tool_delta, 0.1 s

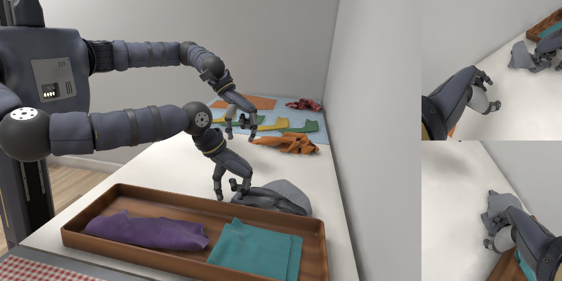R 63 384 667, -6 100 -1, 99 6 14, 20, tips 15 22 124, 15 72 125, 7 43 74, -10 40 66, -21 39 60. L 99 297 862, -2 98 -18, -93 5 36, 29, tips 15 -16 124, 15 -77 125, 6 -43 74, -10 -40 66, -21 -39 59. Base. Camera 401, 1 34 94, 100 -4 0

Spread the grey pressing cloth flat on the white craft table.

R506496501501500489501t500500500i500500500m500500500r500500499l500500500 L500500500500500500501t500500500i500500500m500500500r500500500l500500501 B500500500
